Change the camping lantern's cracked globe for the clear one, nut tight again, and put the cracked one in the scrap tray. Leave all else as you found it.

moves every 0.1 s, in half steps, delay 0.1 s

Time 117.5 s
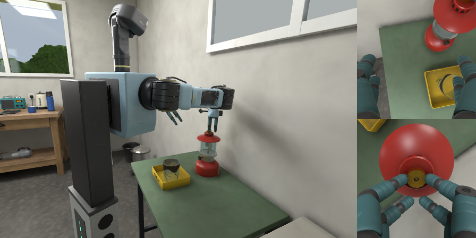C514 R552585519500600500525500597022t518481631i519519631m481509627r481491627e545528442 L495575538553584513524500403112t518566631i519434631m481433631r481566631e392537547

R493498484500596500500t500512496i500483494m500496498r500504498
R488498479500634500500t500514494i500479491m500493497r500506497
R483498481500650500500t500517493i500476489m500490495r500510495
R479498483500656500500t500519492i500472487m500487494r500513494
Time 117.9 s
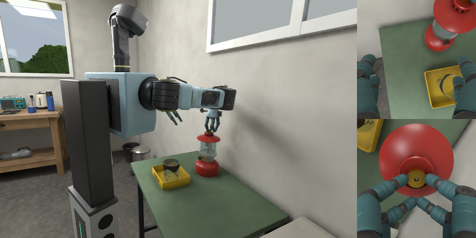C514 R550585516500600500576500565021t518482630i519519630m481506626r481494626e546528439 L495575538553584513524500403112t518566631i519434631m481433631r481566631e392537547

R477498488500658500500t500521490i500469484m500485491r500516491
R475498494500658500500t500524489i500466481m500482489r500518489
R475498498500658500500t500525488i500465479m500481487r500519487
R477498504500656500500
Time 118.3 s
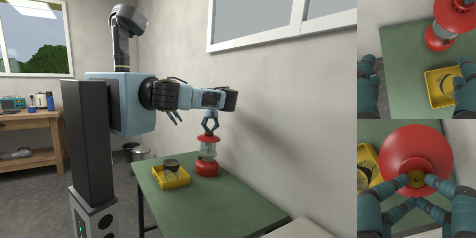C514 R546585515500600500599500483020t518482630i519518630m481505625r481495626e547529438 L495575538553584513524500403112t518566631i519434631m481433631r481566631e392537547

R478498510500656500500m500481488r500519488
R482498513500656500500
R485498516500658500500
R491498519500658500500
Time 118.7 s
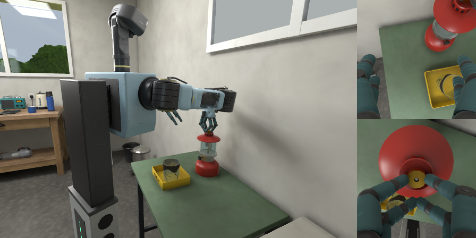C514 R543585518500600500540500408020t518482630i519518630m481505625r481495625e545530441 L495575538553584513524500403112t518566631i519434631m481433631r481566631e392537547

R494498520500658500500
R500498520502656499500
R505498520501656497500
R510498517499656498500
